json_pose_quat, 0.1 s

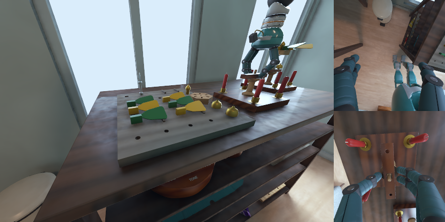R 358 -617 118, 3 2 -100, 97 -23 2, 32, tips 0 -25 145, 12 24 147, -12 24 146. L 472 243 299, 0 0 -100, 0 -100 0, 126, tips 0 75 145, 12 -74 147, -12 -74 147. Base. Head -35 25. Camera 175 -53 170, 74 -52 -42, -57 -82 0
{"right": {"position": [0.358, -0.617, 0.118], "rotation": [0.001, 0.783, 0.622, 0.016], "gripper": 0.032, "thumb": [0.000, -0.025, 0.145], "index": [0.012, 0.024, 0.147], "middle": [-0.012, 0.024, 0.146]}, "left": {"position": [0.472, 0.243, 0.299], "rotation": [0.000, 1.000, 0.000, -0.002], "gripper": 0.126, "thumb": [0.000, 0.075, 0.145], "index": [0.012, -0.074, 0.147], "middle": [-0.012, -0.074, 0.147]}, "base": [0.000, 0.000, 0.000], "head": [-0.611, 0.437]}

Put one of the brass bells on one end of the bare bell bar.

{"right": {"position": [0.358, -0.616, 0.120], "gripper": 0.037, "thumb": [0.000, -0.028, 0.145], "index": [0.012, 0.028, 0.147], "middle": [-0.012, 0.028, 0.146]}, "head": [-0.609, 0.437]}
